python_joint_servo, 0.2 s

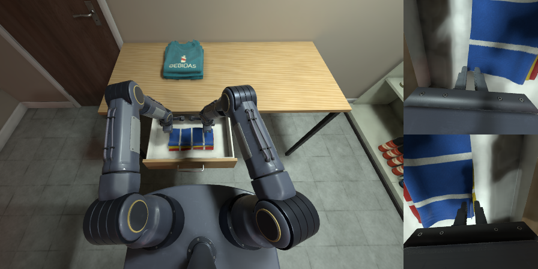R joints -17 87 -11 66 -34 22 -45, 585 -30 715, 23 0 -97, 97 1 23, 15. L joints 3 79 -9 73 -39 16 -59, 587 193 709, 23 0 -97, -97 -1 -23, 15. Torso joints 596. Base. Head 0 60. Camera 41 1 1592, 49 0 -87, 0 -100 0
right.servo_j([-0.294, 1.524, -0.186, 1.157, -0.592, 0.388, -0.782])
right.gripper.move(0.015)
left.servo_j([0.045, 1.379, -0.152, 1.278, -0.677, 0.288, -1.024])
left.gripper.move(0.015)
torso.move(0.596)
base.move(0.000, 0.000, 0.000)
head.move(-0.002, 1.052)

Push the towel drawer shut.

right.servo_j([-0.295, 1.521, -0.185, 1.159, -0.592, 0.389, -0.782])
left.servo_j([0.045, 1.376, -0.152, 1.281, -0.677, 0.288, -1.024])
head.move(0.000, 1.052)
